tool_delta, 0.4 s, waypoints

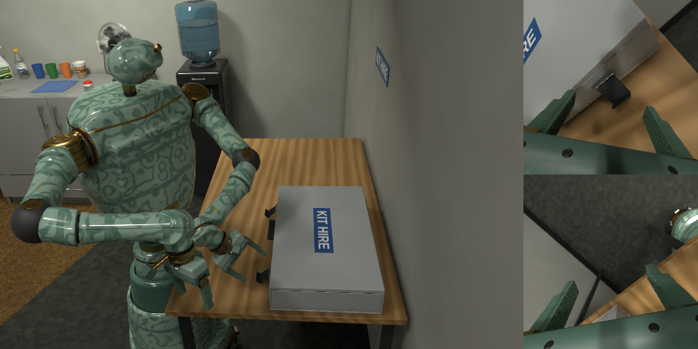R -202 782 730, 11 99 -8, -77 14 62, 90. L -72 900 960, 62 77 14, -64 59 -49, 89. Base. Camera 997, -2 52 86, 100 5 0

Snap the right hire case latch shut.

R500500500 L500500504486485474492 B500500500
